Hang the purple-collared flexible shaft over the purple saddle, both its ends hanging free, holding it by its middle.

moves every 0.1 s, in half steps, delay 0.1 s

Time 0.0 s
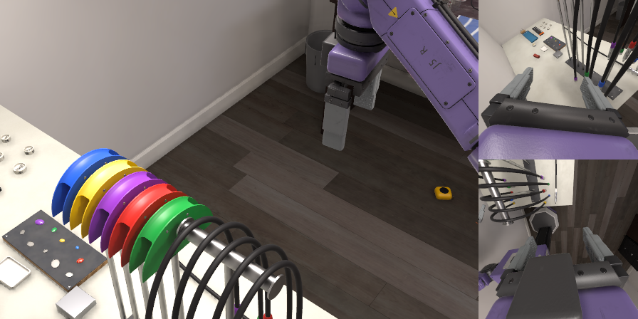C542 R537629413500600500551500586094e580615354 L462700340464544582589542516094e514616246

hold
R500494500 L500494500
R500482500e500482500 L500482500e500482500
R500464500e500464500 L500462500e500464500
R500444500e501448502 L500444500e501448497
R502432499e504442510 L502432499e504442491
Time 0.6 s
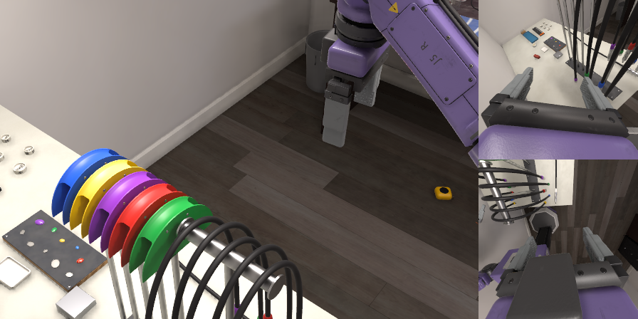C542 R537626413500600500551500586094e581613354 L462698340464544582589542516094e514614246

R502432499e504442510 L502434499e502442492
R500440500e500444504 L500440500e501444497
R500444500e498444501 L500444500e500444500
R498450501e498444497 L500450500e498444504
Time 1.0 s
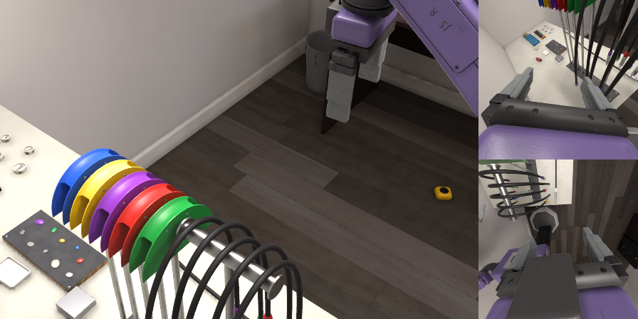C542 R537616412500600500551500586094e581604355 L462687340464544582589542516094e515605244

R500460500e497446488 L500460500e496448512
R500476500
hold
hold
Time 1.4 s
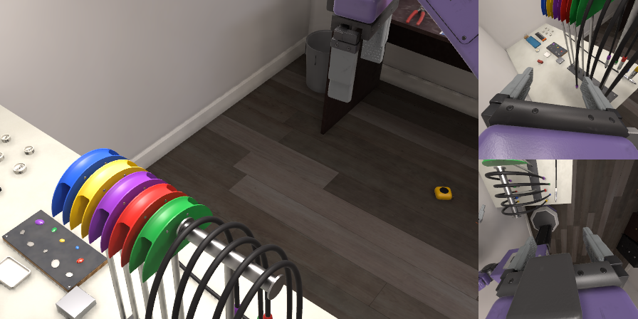C542 R537609413500600500551500586094e581595354 L462680340464544582589542516094e514596246

hold
R487510506497492499492
R471524511493482500484
R449546520487466501500
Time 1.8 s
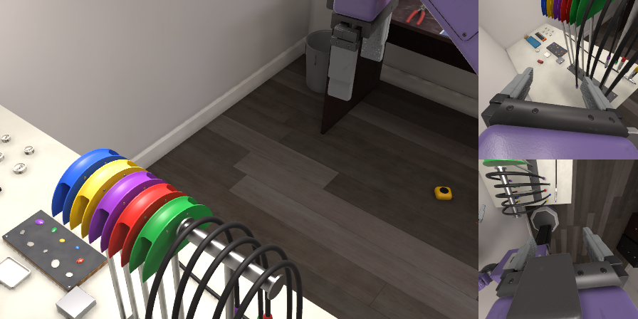C542 R537609413500600500551500586090e580595354 L462680340464544582589542516094e514596246

R431562526484456505492
R420574526481448512500
R415580522480444517491
R417580514482442525500
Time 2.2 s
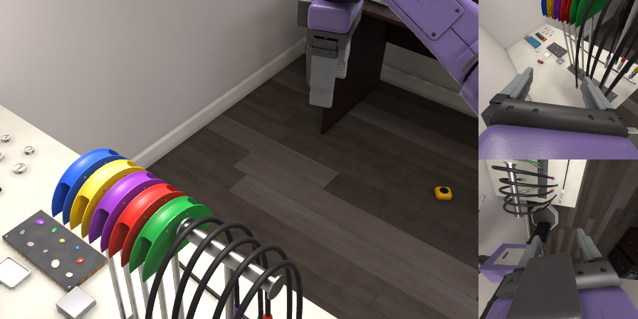C542 R527618416499600492531508595070e576597362 L462680340464544582589542516094e514596246

R422580506487444532492
R428578498490446537500e512500523
R433574490493448542492e534494528
R439570486497450544500e559490541
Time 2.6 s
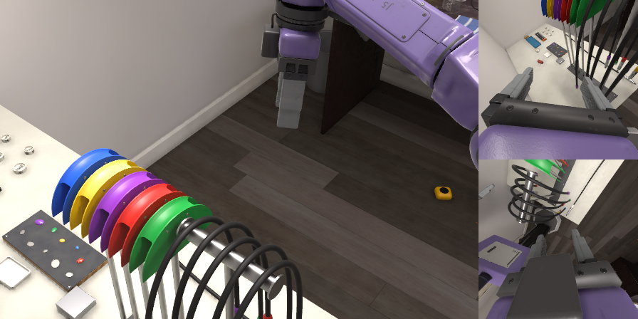C542 R514631418489598481498519598053e574599368 L462680340464544582589542516094e514596246

R443566481499452548492e579492555
R449562475503454550500e590498566
R452558468507456552492e594506572
R457554465511456552500e592514573
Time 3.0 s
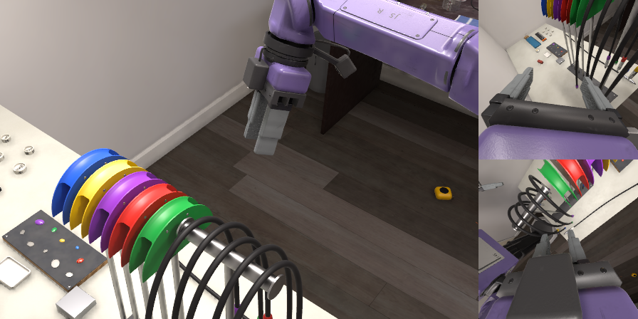C542 R505643416472592474467516593037e584598376 L462680340464544582589542516094e514596246

R461550460514458553492e587524576
R466546460514460550500e583536578
R471542461515464547500e575546580
R479532466513470539500e561548573
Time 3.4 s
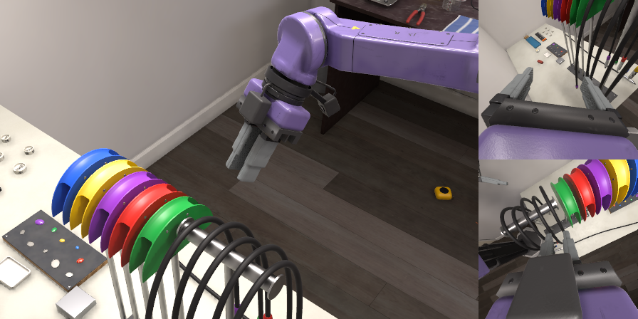C542 R498652410454584470443498582021e598601388 L462680340464544582589542516094e514596246

R484524474512478530500e547544558
R492512484507486519500e530532538
R495506491
hold
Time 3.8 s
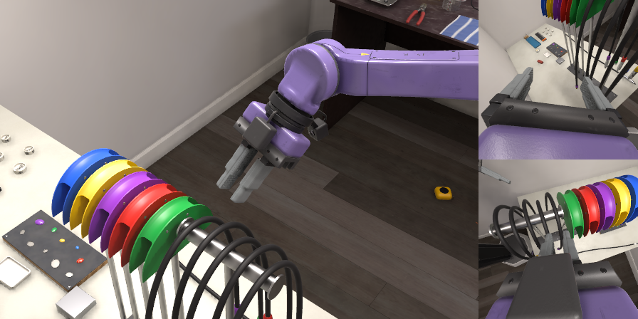C542 R495656406444576468434482573021e606608398 L462680340464545582589542516094e514596246

R499500498501500502500
hold
hold
R502500499
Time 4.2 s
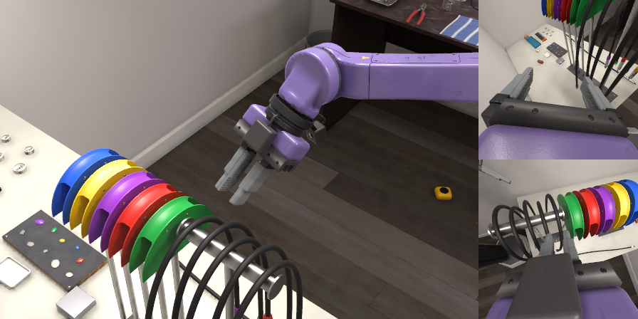C542 R495657405443576468434480572021e607609399 L462680340464544582589542516094e514596246

hold
R496506498
R489514497e493512516
R481526495e487520525
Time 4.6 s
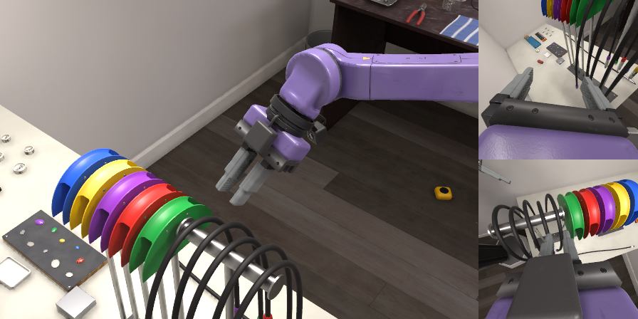C542 R495657405443576468434480572021e607609399 L462680340464544582589542516094e514596246

R472534493e481528530
R468540494e477528531
R468542489e476528529
R471538487e478526525
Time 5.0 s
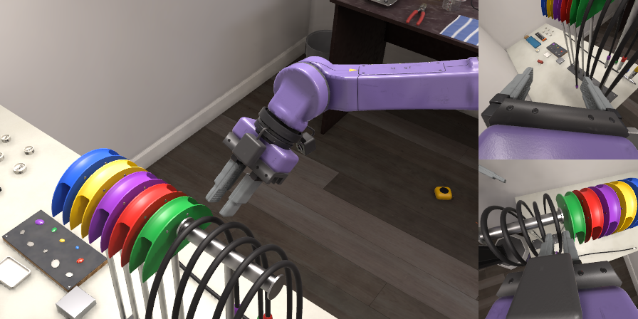C542 R491662404443576468434480572021e604613403 L462680340464544582589542516094e514596246

R477532489e482522520
R483520492e488516515
R492510495
hold
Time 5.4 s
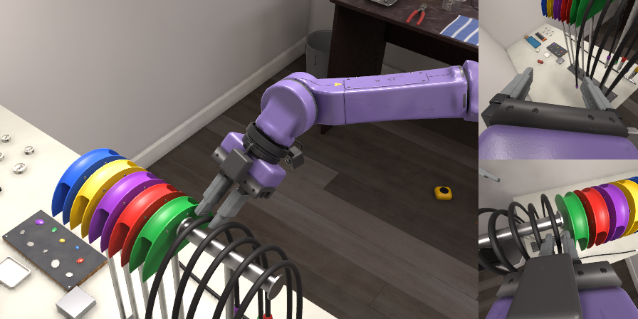C542 R487667403443576468434480572021e601616407 L462680340464544582589542516094e514596246

hold
R500500500500500500479
hold
hold
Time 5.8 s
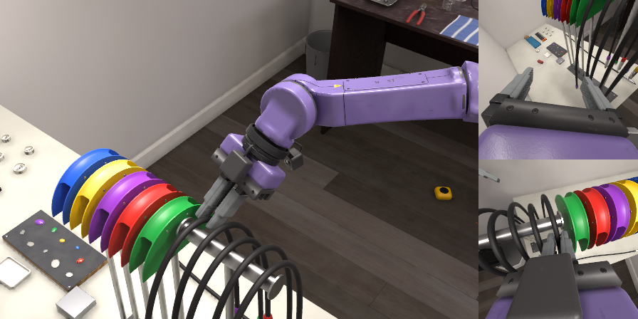C542 R487668402443576468434480572009e601617408 L462680340464544582589542516094e514596246

hold
hold
hold
R500484500500502500500e504504502
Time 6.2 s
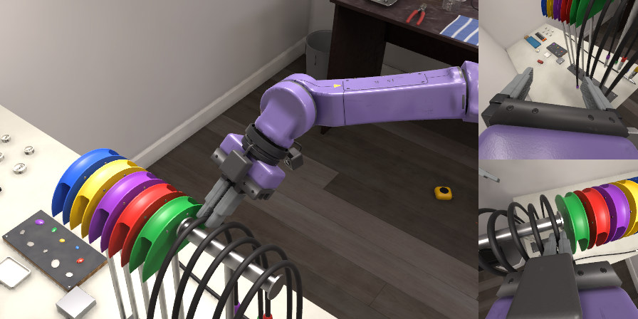C542 R487668402443576468434480572009e601617408 L462680340464544582589542516094e514596246

R499466503e506508506
R499444506e505512509
R498430508e501514513
R492424517e490512511
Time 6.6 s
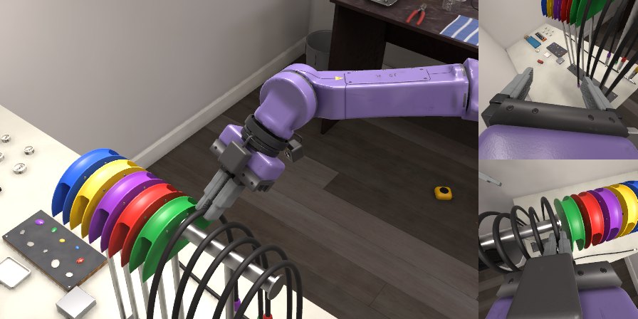C542 R486662403443576469434480572009e601618408 L462680340464544582589542516094e514596246

R482426525
R467440534498502501500
R454454540
R445472544497502502500
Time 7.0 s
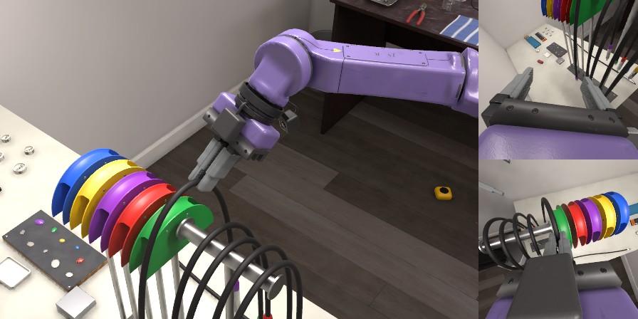C542 R483651407443576469434480573009e598619409 L462680340464544582589542516094e514596246

R440484547
R436494549498500504500
R436496549
R437498551498500504500
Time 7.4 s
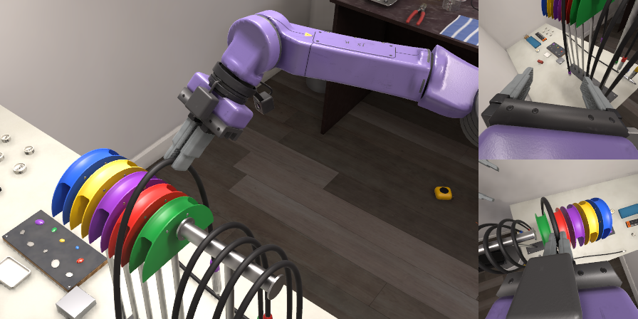C542 R473649415442575468434481573009e586620408 L462680340464544582589542516094e514596246

R439500550
R444512546498502504500
R453526541
R470534531
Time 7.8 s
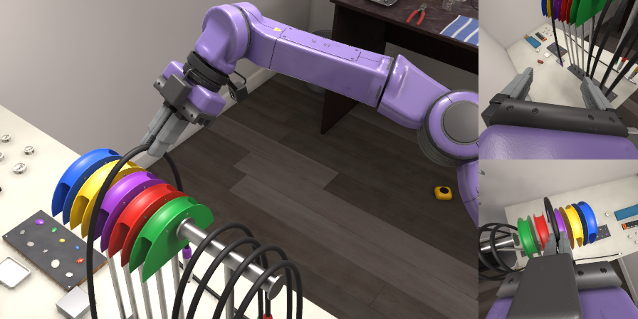C542 R464650423442574467435481573009e572625406 L462680340464544582589542516094e514596246

R485534521
R497524511
hold
hold
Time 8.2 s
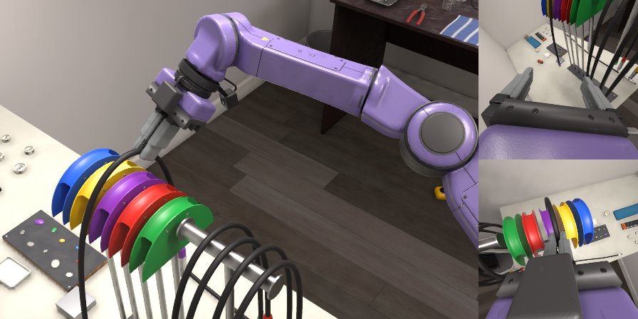C542 R461655427441574467435481574009e566629406 L462680340464545582589542516094e514596246

hold
hold
R500498500
hold
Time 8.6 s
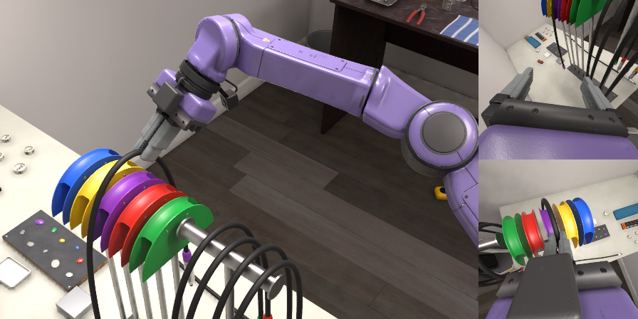C542 R461656427441574467435481574009e567630406 L462680340464544582589542516094e514596246

hold
hold
hold
hold
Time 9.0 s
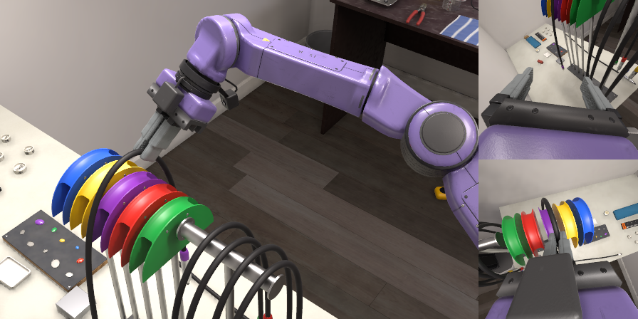C542 R461656427441574467435481574009e567630406 L462680340464544582589542516094e514596246

hold
hold
hold
hold
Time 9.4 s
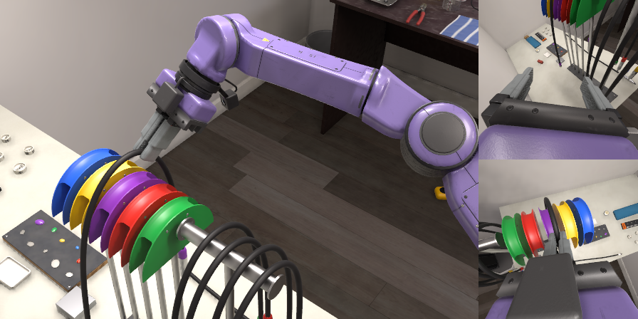C542 R461656427441574467435481574009e567630406 L462680340464544582589542516094e514596246

hold
hold
hold
hold
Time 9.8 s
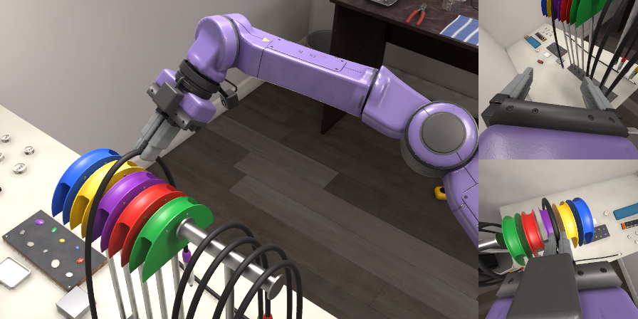C542 R461656427441574467435481574009e567630406 L462680340464544582589542516094e514596246

hold
hold
hold
hold
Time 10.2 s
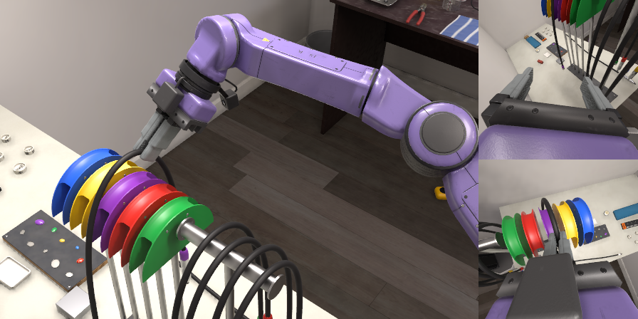C542 R461656427441574467435481574009e567630406 L462680340464544582589542516094e514596246

hold
hold
hold
hold
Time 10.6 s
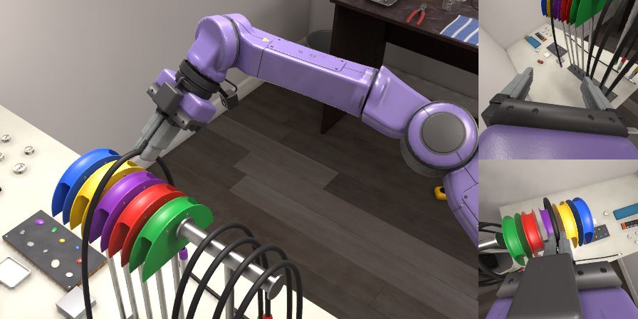C542 R461656427441574467435481574009e567630406 L462680340464544582589542516094e514596246

hold
hold
hold
hold
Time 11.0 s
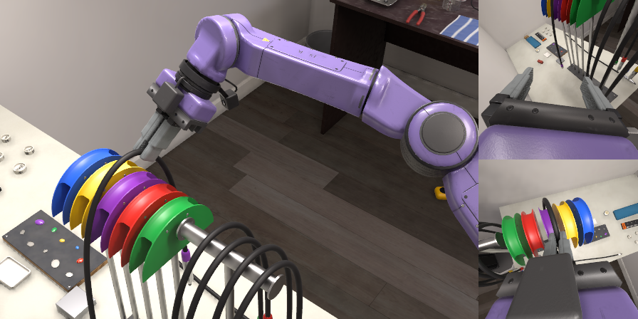C542 R461656427441574467435481574009e567630406 L462680340464544582589542516094e514596246

hold
hold
hold
hold
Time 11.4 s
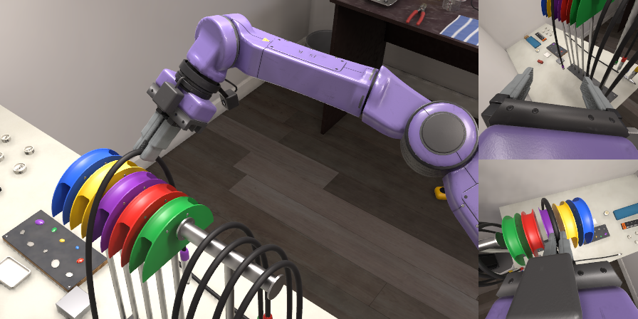C542 R461656427441574467435481574009e567630406 L462680340464544582589542516094e514596246

hold
hold
hold
hold
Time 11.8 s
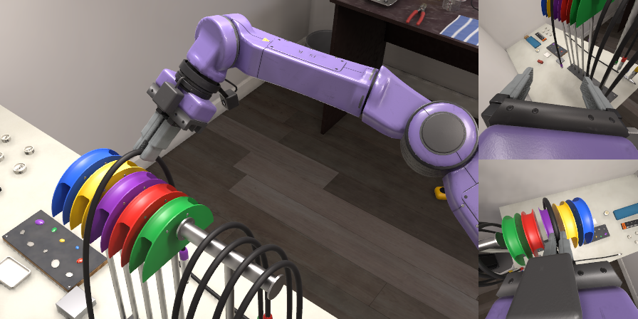C542 R461656427441574467435481574009e567630406 L462680340464544582589542516094e514596246

hold
hold
hold
hold
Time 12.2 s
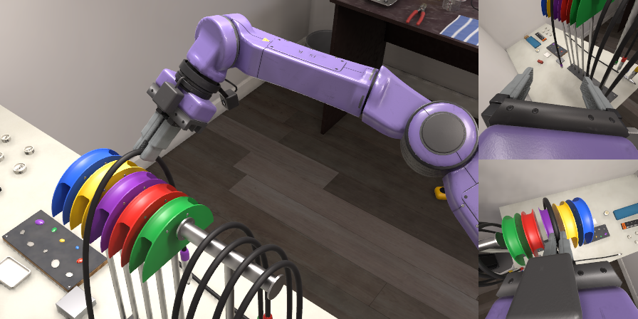C542 R461656427441574467435481574009e567630406 L462680340464544582589542516094e514596246

hold
hold
hold
hold
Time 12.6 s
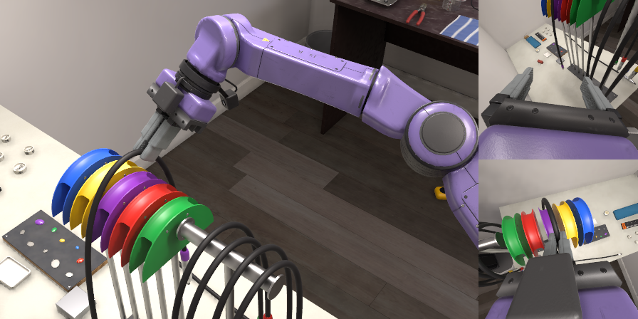C542 R461656427441574467435481574009e567630406 L462680340464544582589542516094e514596246

hold
hold
hold
hold
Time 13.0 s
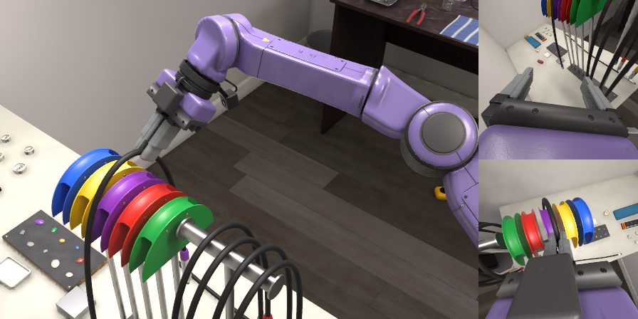C542 R461656427441574467435481574009e567630406 L462680340464544582589542516094e514596246

hold
hold
hold
hold
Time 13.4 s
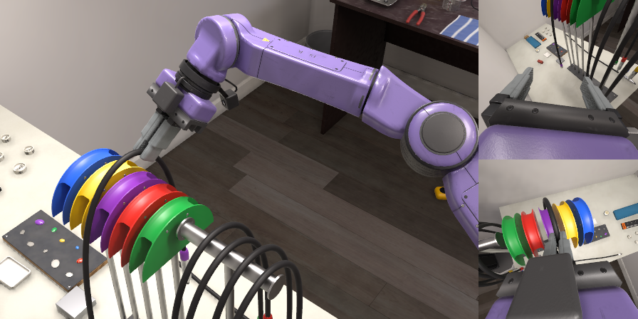C542 R461656427441574467435481574009e567630406 L462680340464544582589542516094e514596246

R504506500
R508516502
R512526504
R513534506499498503500
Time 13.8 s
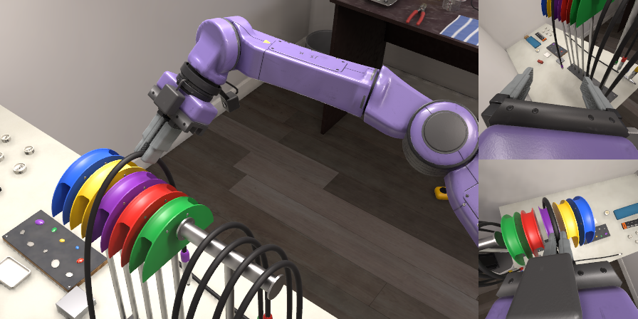C542 R461657427441574467435481574009e567630406 L462680340464544582589542516094e514596246

R514538508
R511538507
R509532504500500500500
R506526501
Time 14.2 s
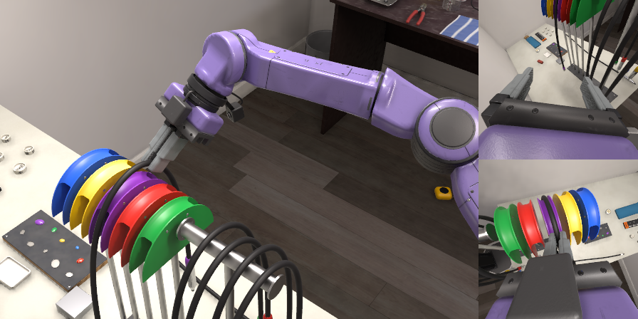C542 R463663428440573467435480573009e571631409 L462680340464544582589542516094e514596246

hold
R503508501
hold
hold
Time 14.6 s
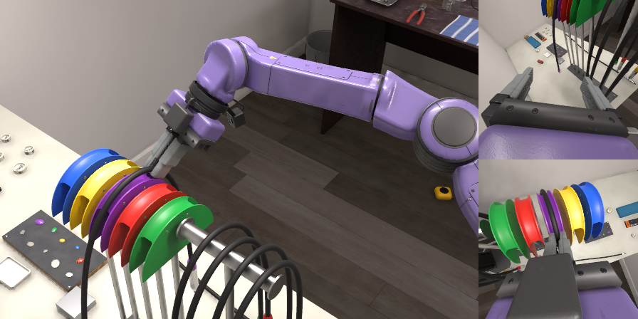C542 R464666428441573467435480573009e572632410 L462680340464544582589542516094e514596246

hold
hold
hold
hold
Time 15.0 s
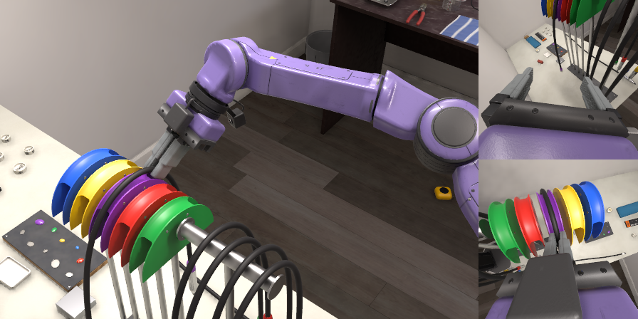C542 R464666428441574467435480573009e572632410 L462680340464544582589542516094e514596246

hold
hold
hold
hold
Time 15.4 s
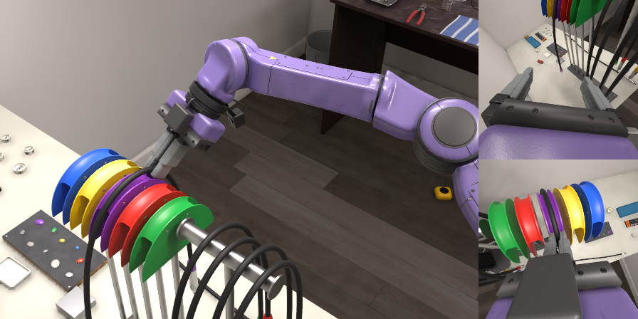C542 R464666428441574467435480573009e572632410 L462680340464544582589542516094e514596246

hold
R502498499500500500512
hold
hold
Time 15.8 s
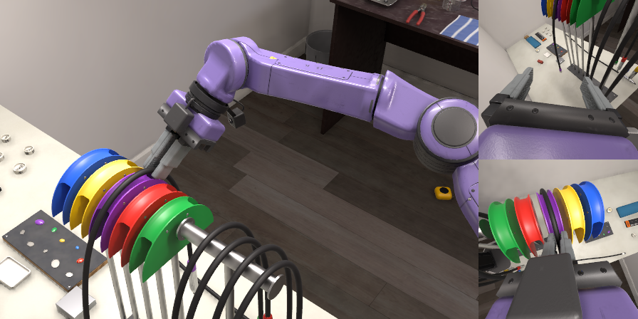C542 R464666428441574467435480573021e572632410 L462680340464544582589542516094e514596246

hold
R503496501
R508488505
R519472512500500500519
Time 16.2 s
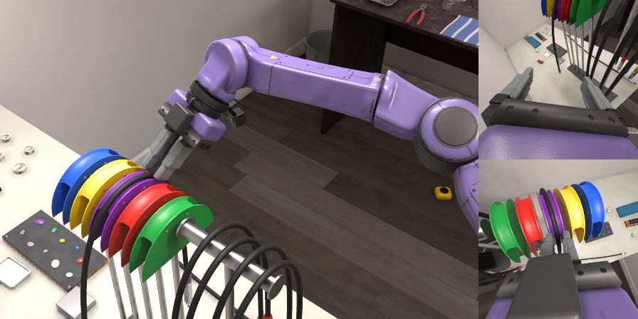C542 R464666428441574467435480573021e572632410 L462680340464544582589542516094e514596246

R532456518
R542442523500500500518
R552432527
R553426528500500500518
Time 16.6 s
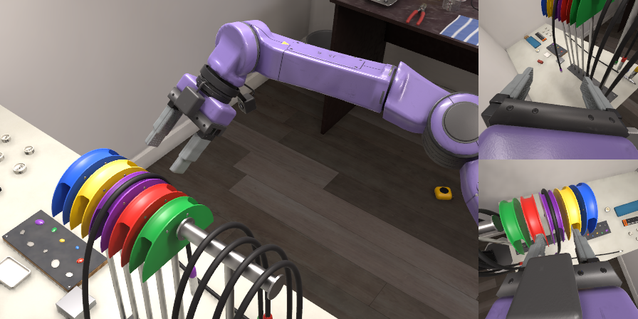C542 R469659431441573467435480573057e575630411 L462680340464544582589542516094e514596246

R553426528
R546432525500500500518
R540444522
R528460515
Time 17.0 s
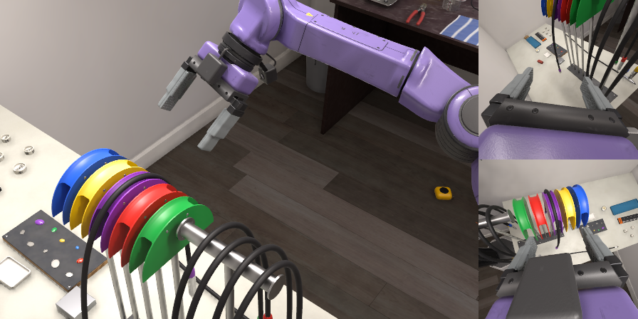C542 R477647436440573467435480573094e579627410 L462680340464544582589542516094e514596246

hold
hold
hold
hold
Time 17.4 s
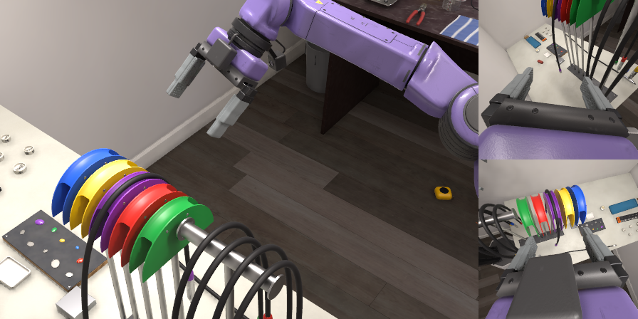C542 R480644437440573467435480573094e580625410 L462680340464544582589542516094e514596246

hold
hold
hold
hold
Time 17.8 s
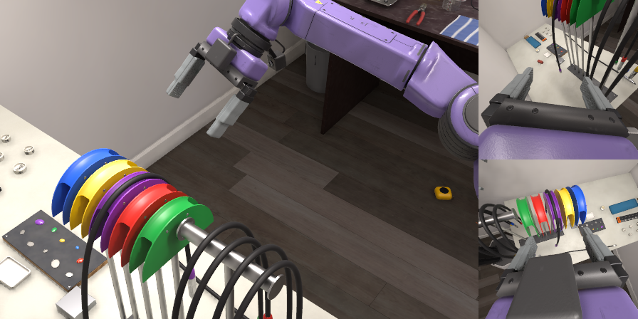C542 R480644437441573467435480573094e580625410 L462680340464544582589542516094e514596246

hold
hold
hold
hold
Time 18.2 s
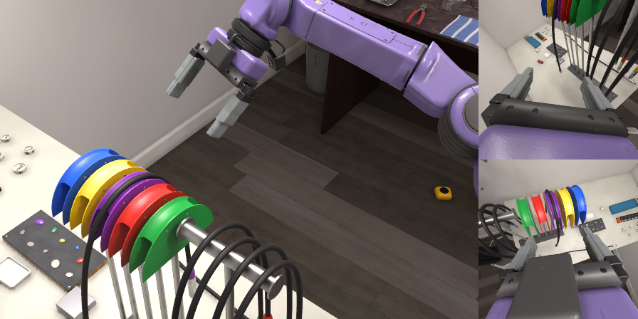C542 R480644437441573467435480573094e580625410 L462680340464544582589542516094e514596246

hold
hold
